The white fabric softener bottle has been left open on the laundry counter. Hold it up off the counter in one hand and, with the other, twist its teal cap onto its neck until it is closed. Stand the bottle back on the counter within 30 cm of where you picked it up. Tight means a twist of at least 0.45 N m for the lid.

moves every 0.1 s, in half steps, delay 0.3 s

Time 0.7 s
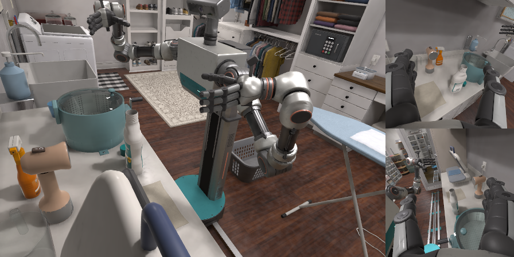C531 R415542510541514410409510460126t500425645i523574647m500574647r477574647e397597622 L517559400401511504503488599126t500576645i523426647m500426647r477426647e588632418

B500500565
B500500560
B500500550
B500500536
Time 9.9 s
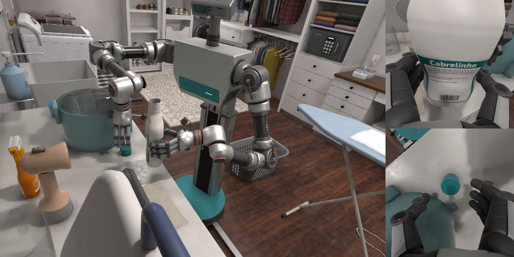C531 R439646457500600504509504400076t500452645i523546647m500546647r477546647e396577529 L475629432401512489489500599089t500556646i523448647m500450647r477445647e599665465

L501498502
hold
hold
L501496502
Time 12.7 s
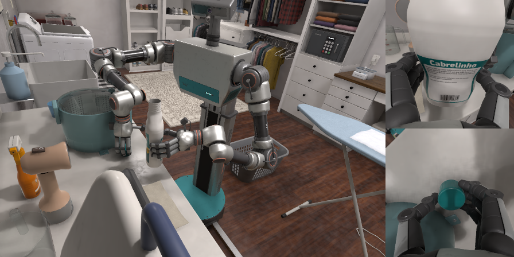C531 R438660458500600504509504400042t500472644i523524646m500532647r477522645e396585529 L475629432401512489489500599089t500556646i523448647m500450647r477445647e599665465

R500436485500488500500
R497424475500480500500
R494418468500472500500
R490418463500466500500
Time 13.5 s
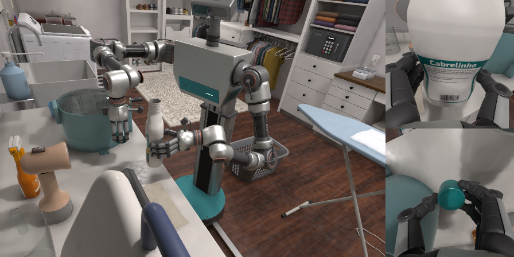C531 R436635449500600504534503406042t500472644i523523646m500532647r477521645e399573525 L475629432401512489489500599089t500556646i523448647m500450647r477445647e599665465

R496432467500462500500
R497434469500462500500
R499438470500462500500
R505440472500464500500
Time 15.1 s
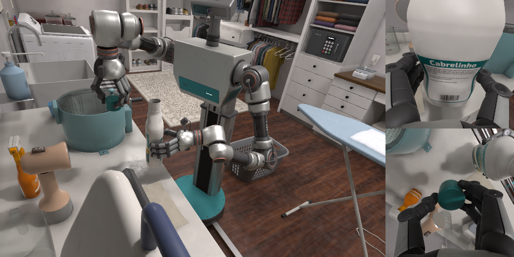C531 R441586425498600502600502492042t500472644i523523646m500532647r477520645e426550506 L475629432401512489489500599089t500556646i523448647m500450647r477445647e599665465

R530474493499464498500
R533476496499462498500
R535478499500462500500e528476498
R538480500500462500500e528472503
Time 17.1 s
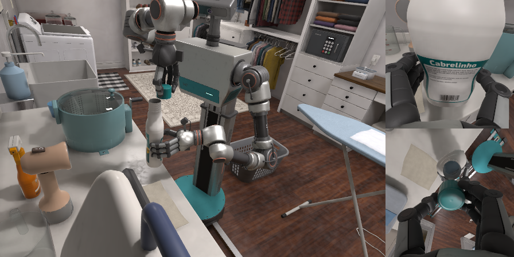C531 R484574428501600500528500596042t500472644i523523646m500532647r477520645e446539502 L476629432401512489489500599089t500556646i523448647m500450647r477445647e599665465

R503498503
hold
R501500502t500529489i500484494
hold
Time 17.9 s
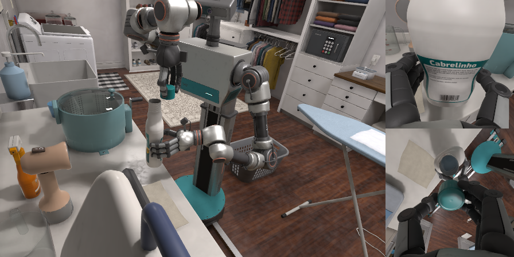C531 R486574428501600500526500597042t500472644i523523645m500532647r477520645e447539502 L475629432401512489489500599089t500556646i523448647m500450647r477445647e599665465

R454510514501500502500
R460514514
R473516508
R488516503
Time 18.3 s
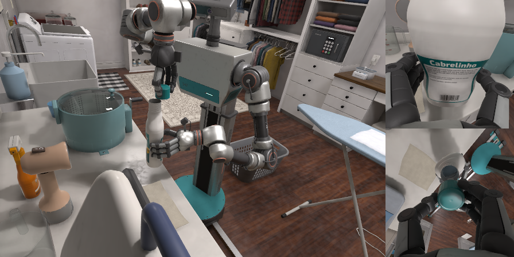C531 R480575430500600500526500597042t500472644i523523645m500532647r477520645e443539503 L476629432401512489489500599089t500556646i523448647m500450647r477445647e599665465

R499518503
R501518502e492502502
R501520502
R501524502
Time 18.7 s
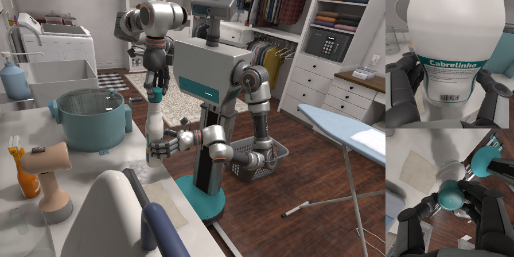C531 R475579431500600501526499597042t500472644i523523645m500532647r477520645e437541505 L475629432401512489489500599089t500556646i523448647m500450647r477445647e599665465

R501528502
R500526500
R500522500
R501514502
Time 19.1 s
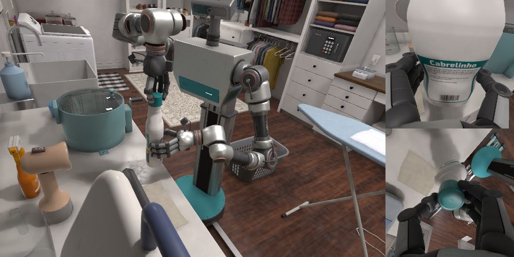C531 R475584431500600501526499597042t500472644i523523645m500532647r477520645e435543505 L475629432401512489489500599089t500556646i523448647m500450647r477445647e599665465

R501506502
R501504502
hold
hold
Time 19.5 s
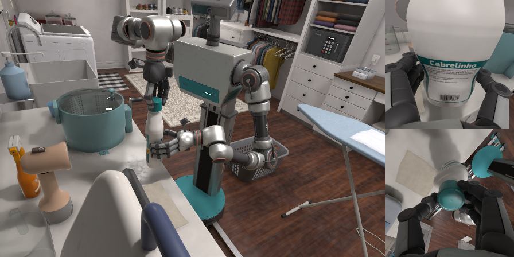C531 R475588431500600501526499597042t500472644i523522645m500531647r477520645e433545504 L475630432401513489489500599089t500556646i523448647m500450647r477445647e599665465

R501504502500524500500
R501504502500552500500e502488505
R498502501500578500500
R498502501500594500500e504480509
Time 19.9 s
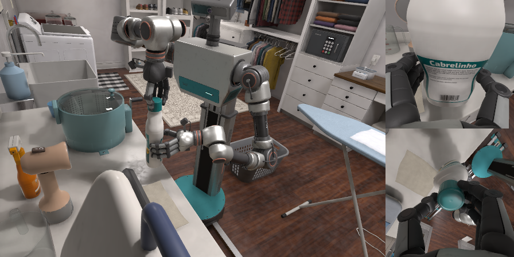C531 R475588431500600501528499596042t500472644i523522645m500531647r477520645e433546504 L475630432401512489489500599089t500556646i523448647m500450647r477445647e599665466

R499504503500602500500
R499504503499604498500e503474512
R499504503499604498500
R498504505500604500500
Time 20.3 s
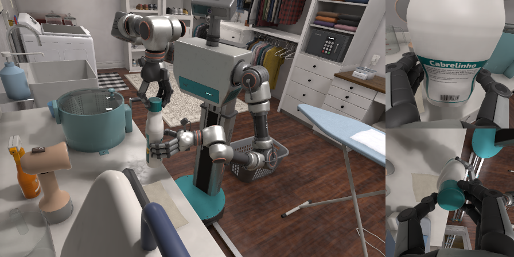C531 R475588431500600500578499563042t500472644i523522645m500531647r477520645e434542506 L475630432401512489489500599089t500556646i523448647m500450647r477445647e599665465

R500504504502604499500e508474512
R502504504499604498500t500530489m500471490
R502504504499604498500e512472512
R502504504499602498500
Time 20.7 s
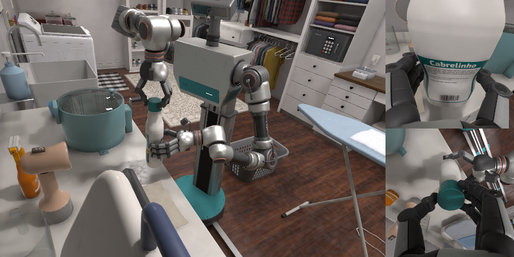C531 R474588432501600500600499490042t500472644i523522645m500531647r477520645e435537508 L475630432401512489489500599089t500556646i523448647m500450647r477445647e599665466

R502502504499602498500e518470511
R502504504499604498500
R503504503499604498500e525470511
R504504505499604498500
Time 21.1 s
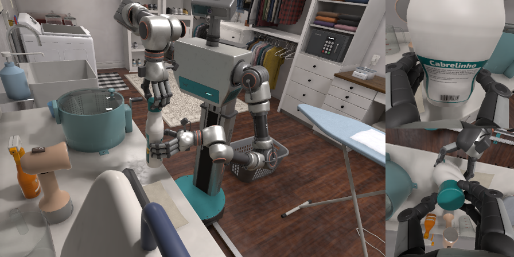C531 R474588432501600499564498424042t500472644i523522645m500531647r477520645e437531511 L475630432401512489489500599089t500556646i523448647m500450647r477445647e599665465

R505504502499604498500e531470510
R503504501499604498500
R503504501500604500500e520486504
R504504500500602500500e504500498
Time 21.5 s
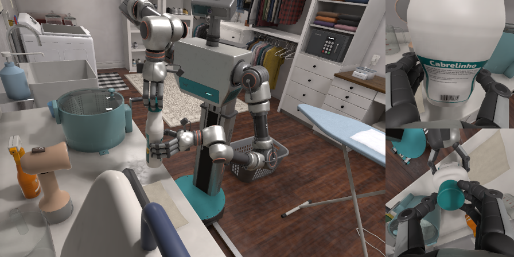C531 R475588433500600498492498400042t500472644i523522645m500531647r477520645e443524513 L475630432401512489489500599089t500556646i523448647m500450647r477445647e599665465

R503504501497602499500e504498500
R503504501497604499500e507496501
R504502500500604500500e503504497
R504502498500602500500e499508494
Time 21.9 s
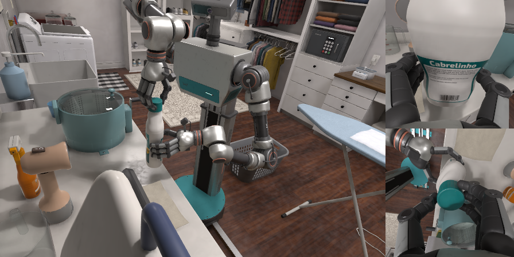C531 R475588432499600498425498434042t500471644i523522645m500531646r477519644e447521514 L475630432401512489489500599089t500556646i523448647m500450647r477445647e599665466

R502504499500590500500e502504495
R502504499500578500500
R502504499500562500500
R503502501498544501500
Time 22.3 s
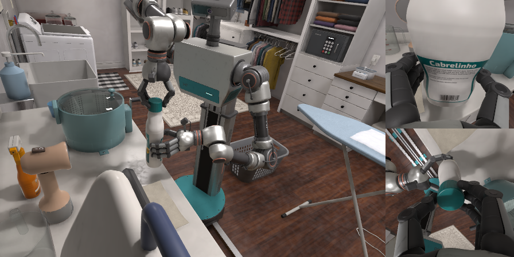C531 R475588432499600499400499504042t500471645i523522645m500531646r477519644e448521513 L475630432401512489489500599089t500556646i523448647m500450647r477445647e599665465

R503502501498526501500 L503494501
hold
hold
R498504501500504500500t500523493i500490497m500478494r500492498
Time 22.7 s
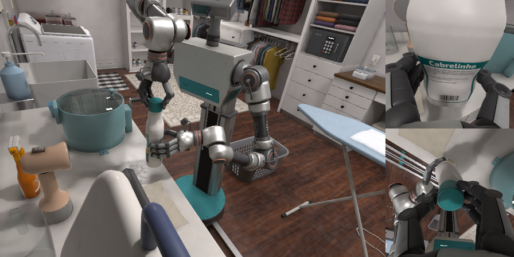C531 R476588432498600499409499541042t500471645i523521645m500531646r477520645e450520513 L475629432401512491491500600089t500556645i523448647m500450647r477445647e599664465

R500504500500500500500t500508498i500497499m500492498r500497499
R501504502500500500500t500499500i500501500m500501500r500501500
R501502502500500500500t500499500i500501500m500501500r500501500
R501496502500508500500t500499500i500502500m500502500r500502500 L501498502
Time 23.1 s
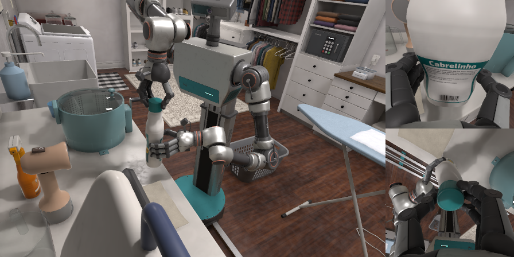C531 R476588432499600499408499539042t500471645i523521645m500531646r477520645e450520513 L475630432401512492492500600089t500556645i523448647m500450647r477445647e600664464

R501488502500516500500t500498500i500503500m500502500r500502500 L501500502
R496476506497514499500t500495500i500509501m500505500r500507501 L496506502500496500500
R490466511493506499500t500488500i500519501m500510500r500517501 L488514503500494500500
R479462525485502500500t500484500i500522501m500515500r500521501e479458551 L471520509500488500500
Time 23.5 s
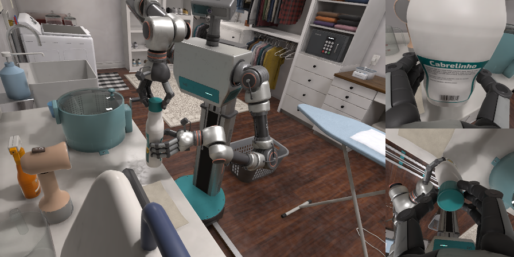C531 R476588432499600499409499541047t500468645i523522645m500534646r477523645e450520513 L475629432401512490490500599089t500557645i523448647m500450647r477445647e599664465

R465464538478500501500t500488500i500516501m500511500r500516501e467448572 L454524514501480497500
R453468550471500500500i500508500m500504500e450446593 L438526517501474497500
R447476557469500499500i500502500m500499500e447450606 L430528519500472500500
R453482552471500500500e456462597 L435530516500476500500
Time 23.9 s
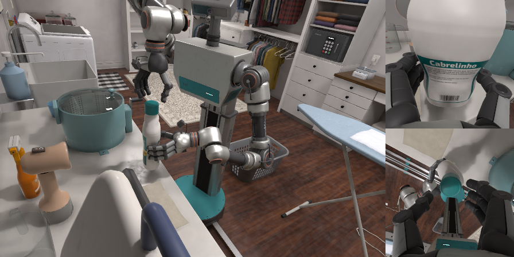C531 R472581435498600491411503545070t500457645i523542646m500545647r477540646e448515519 L471634432402512483483500599089t500557645i523448647m500450647r477446647e596667469

R465486540478500499500m500499500e467474577 L451530513502480499500
R480490523487500500500 L472524506502488499500
R490494511494500501500 L488518503500494500500
R497498503496500502500 L498512501
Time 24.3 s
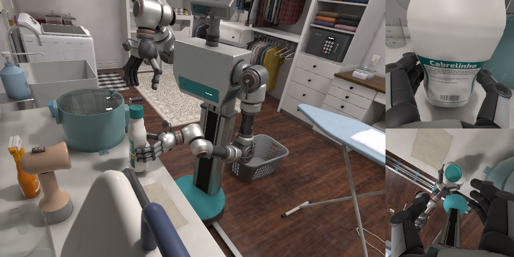C531 R461576446499595470411512543076t500453645i523546647m500546647r477545647e437505541 L457641435407513465465500594089t500557645i523448647m500450647r477446647e578673486

R501500502 L501504502
R501500502500500500500
hold
hold
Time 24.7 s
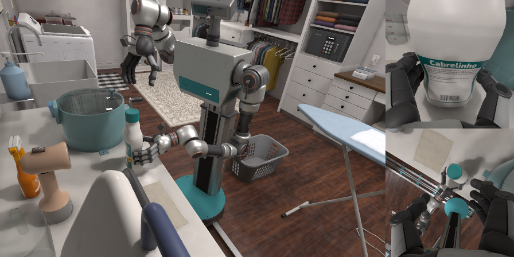C531 R459575448499593464410515542076t500453645i523546647m500546647r477545647e435502548 L454644435409512461460500592089t500557645i523448647m500450647r477446647e574674494

hold
hold
L500502500t500481501i500511501m500510500r500511501
L500500500t500499500i500500501m500500501r500500501
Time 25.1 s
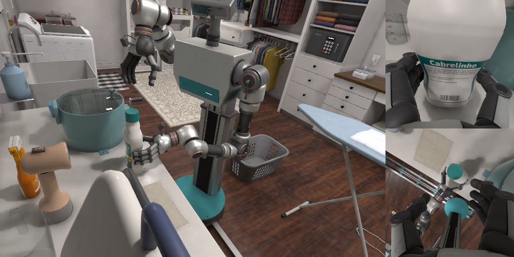C531 R459575448499594465410515542076t500453645i523546647m500546647r477545647e434502548 L454644436409513461461500592089t500557645i523448647m500450647r477446647e574674494

Lt500501500i500499500m500499500r500499500
Lt500501500i500499500m500499500r500499500
Lt500501500i500499500m500499500r500499500
L503500501t500501500i500498500m500498500r500498500
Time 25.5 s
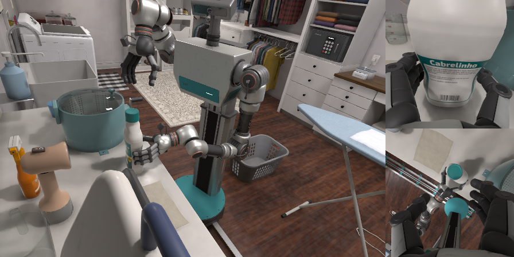C531 R459575448499594465410515542076t500453645i523546647m500546647r477545647e435502548 L454644436409513461461500592093t500559645i523447647m500448647r477444647e574674494

L505500502t500506500i500491500m500490500r500491500
L510498502t500511499i500487499m500485499r500486499
L519496509t500513500i500484500m500486500r500486500
L533496514t500507501i500490500m500489500
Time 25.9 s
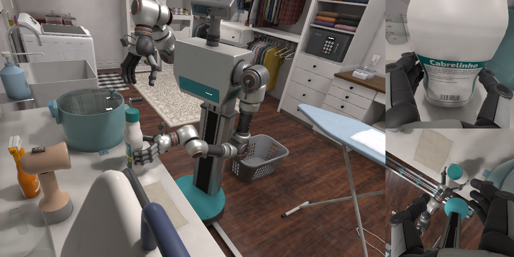C531 R459575448499594465410515542076t500453645i523546647m500546647r477545647e435502548 L455644436409513461461500592098t500562645i523444647m500446647r477441647e574674494

L552492522t500505501i500495500m500493500r500498500e543500527
L569490530i500499500
L574488532t500501500
L571488531
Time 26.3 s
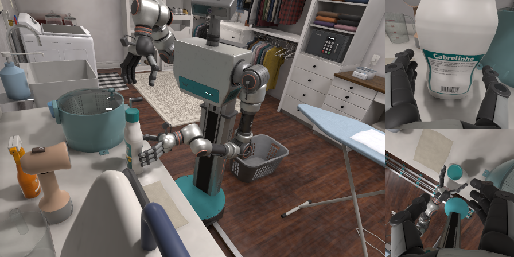C531 R459575448499594465410515542076t500453645i523546647m500546647r477545647e435502548 L460643438409513461461500592126t500574645i523428647m500429647r477426647e578674495

L555492523
L535496515
L516498506
L505500502
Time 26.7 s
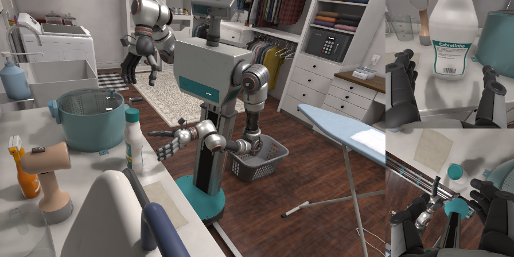C531 R459575448499594465410515542076t500453645i523546647m500546647r477545647e434502548 L476641445409513461461500592126t500575645i523427647m500427647r477427647e593672502

L500500500
hold
hold
hold
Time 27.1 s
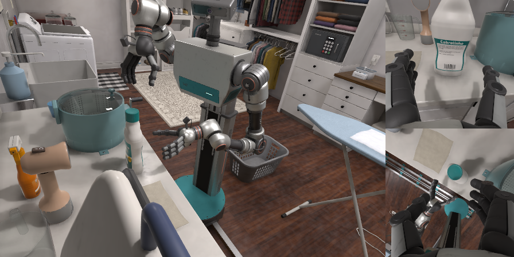C531 R459575448499594465410515542076t500453645i523546647m500546647r477545647e435502548 L479641446409513461461500592126t500575645i523427647m500427647r477427647e598671504

L499500498
hold
hold
hold
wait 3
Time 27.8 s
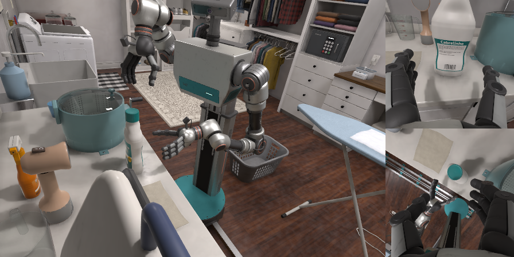C531 R459575448499594465410515542076t500453645i523546647m500546647r477545647e435502548 L479641446409513461461500592126t500575645i523427647m500427647r477427647e598671504

hold
hold
hold
hold
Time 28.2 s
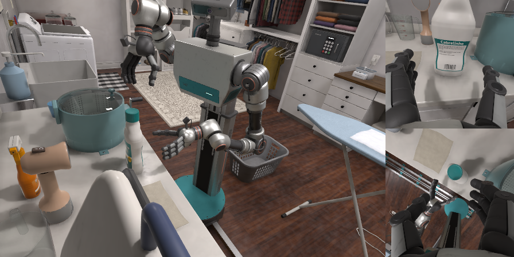C531 R459575448499594465410515542076t500453645i523546647m500546647r477545647e435502548 L479641446409513461461500592126t500575645i523427647m500427647r477427647e598671504

hold
hold
hold
hold
